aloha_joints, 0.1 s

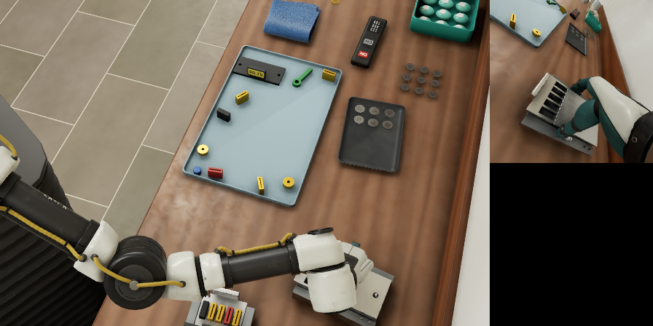R joints 29 53 52 75 -68 -58, 460 -621 48, 3 -3 -100, 93 37 2, 83, tips 15 -4 125, 24 94 126, 7 94 125, -10 43 56, -22 41 51. Torso joints 380. Base. Camera 15 -855 1192, 36 41 -84, 76 -66 0
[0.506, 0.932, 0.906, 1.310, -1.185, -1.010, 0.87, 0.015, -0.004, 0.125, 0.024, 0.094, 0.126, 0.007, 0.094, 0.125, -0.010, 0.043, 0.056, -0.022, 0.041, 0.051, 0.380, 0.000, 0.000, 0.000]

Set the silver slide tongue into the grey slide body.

[0.508, 0.932, 0.903, 1.312, -1.183, -1.014, 0.72, 0.015, -0.003, 0.125, 0.024, 0.093, 0.126, 0.007, 0.093, 0.125, -0.010, 0.042, 0.056, -0.021, 0.041, 0.051, 0.380, 0.000, 0.000, 0.000]
